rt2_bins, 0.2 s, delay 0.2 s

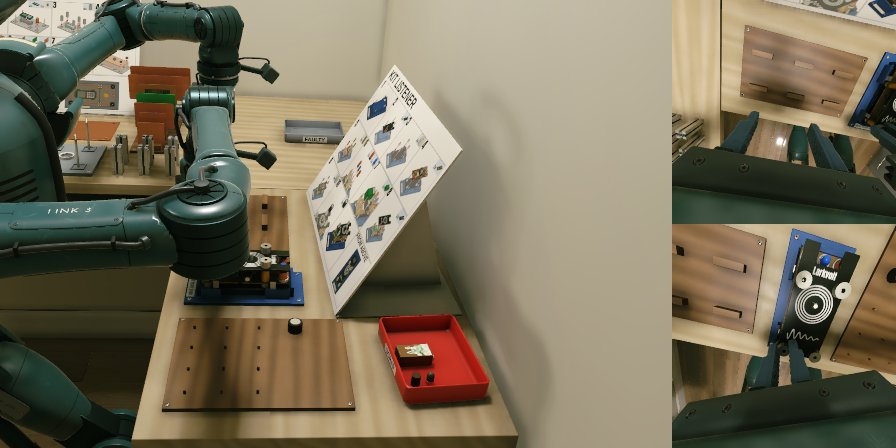R 343 82 63, -1 0 -100, 45 -89 0, 14. L 347 285 131, 0 0 -100, -2 -100 0, 68. Base. Camera 409 -849 584, 12 88 -46, 99 -9 7

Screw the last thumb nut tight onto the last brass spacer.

0 128 128 128 128 128 44 255 128 128 128 128 128 128 98 128 128 128
